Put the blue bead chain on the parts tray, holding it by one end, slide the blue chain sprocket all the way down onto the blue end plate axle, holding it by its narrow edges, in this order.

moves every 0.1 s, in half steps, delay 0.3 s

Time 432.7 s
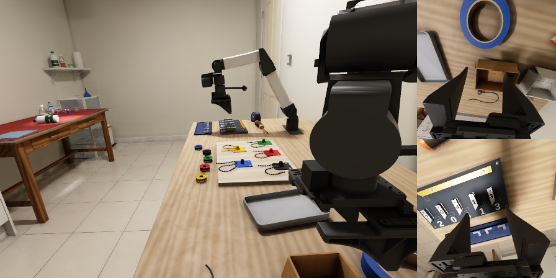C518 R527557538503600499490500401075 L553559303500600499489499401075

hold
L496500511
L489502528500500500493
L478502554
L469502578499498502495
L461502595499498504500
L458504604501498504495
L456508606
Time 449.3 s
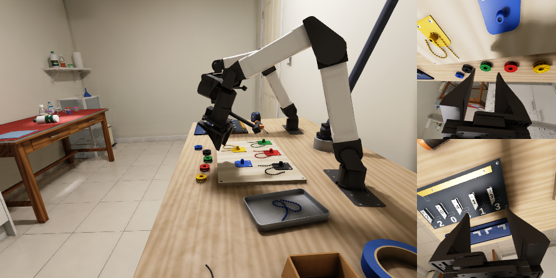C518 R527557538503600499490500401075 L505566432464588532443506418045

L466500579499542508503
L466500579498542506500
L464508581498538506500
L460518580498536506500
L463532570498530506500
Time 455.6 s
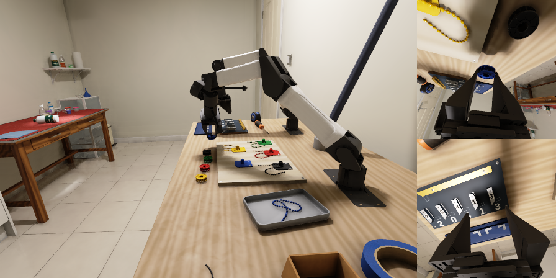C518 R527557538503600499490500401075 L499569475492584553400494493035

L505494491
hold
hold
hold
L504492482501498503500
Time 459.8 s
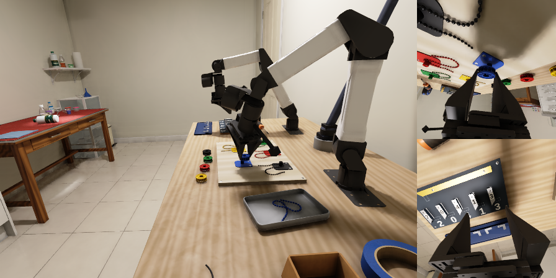C518 R527557538503600499490500401075 L526572419479585549406495467035

L511542493
L515536492
hold
hold
L508512494
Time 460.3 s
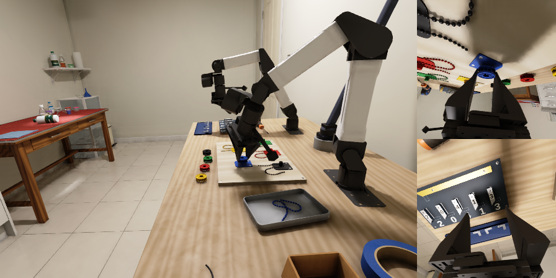C518 R527557538503600499490500401075 L524576420476583551406492467035

L503510497496500494517
L503510497
hold
hold
L503502497
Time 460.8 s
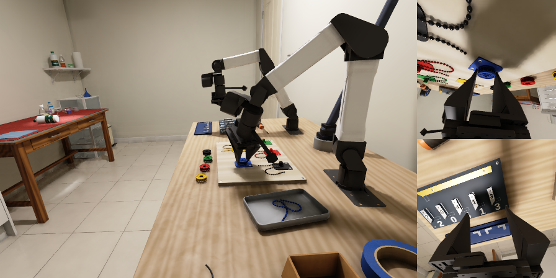C518 R527557538503600499490500401075 L524577420477583550406494468048

L505488497
L505468497
L501440496
L499420496
L499422497
L499438497
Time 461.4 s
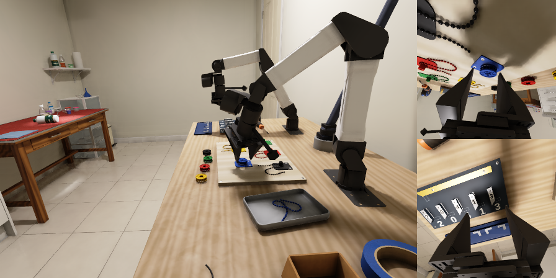C518 R527557538503600499490500401075 L525574420479584549406495468052

L500460500
L500476500
L498486499500498500500
hold
L496492499
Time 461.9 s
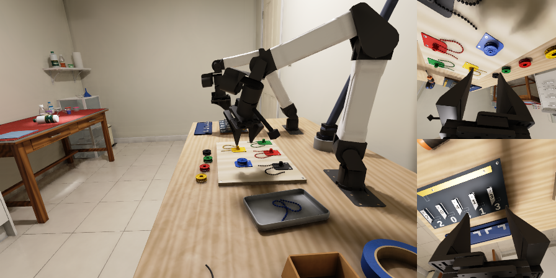C518 R527557538503600499490500401075 L525559420479584549405495468052

hold
hold
hold
hold
hold
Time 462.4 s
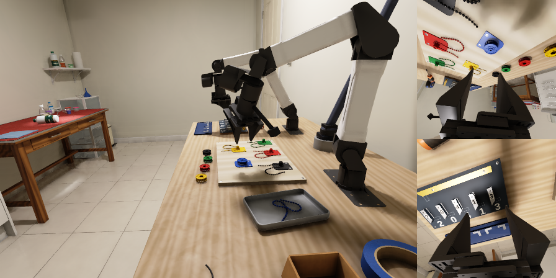C518 R527557538503600499490500401075 L525558420479584549406495467052

hold
hold
hold
hold
hold
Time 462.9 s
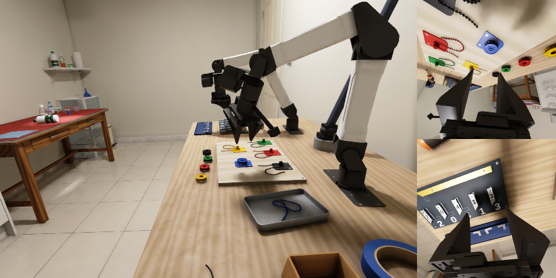C518 R527557538503600499490500401075 L525558420479584549406495467052

done
